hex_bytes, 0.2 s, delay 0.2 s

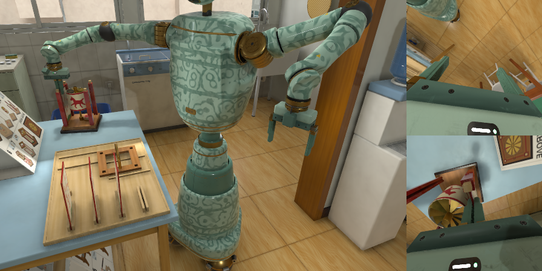R -732 507 1375, 0 100 0, -99 0 -17, 3. L 267 427 731, -1 100 0, 77 1 -63, 110. Base. Camera 717, 1 48 88, 100 -2 0

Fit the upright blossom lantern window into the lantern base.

800800800800800800D6C800800800800800800000800800800
